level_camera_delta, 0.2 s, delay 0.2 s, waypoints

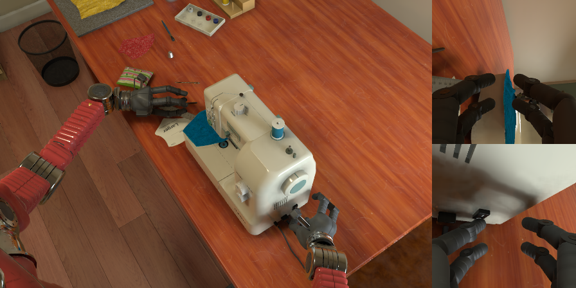R 185 1048 472, 4 59 81, 72 -57 38, 44, tips 18 -30 147, 18 30 146, -18 30 146, -18 -30 146. L -159 1003 807, 98 17 5, 18 -96 -20, 22, tips 18 19 147, 18 -19 146, -18 -19 146, -18 19 147. Camera 1098, -5 84 55, 100 6 0

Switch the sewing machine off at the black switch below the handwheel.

R498499502500500500499t500500500i500499501m500499501r500501501 L499501500500500500499t500500500i500500501m500500500r500500500
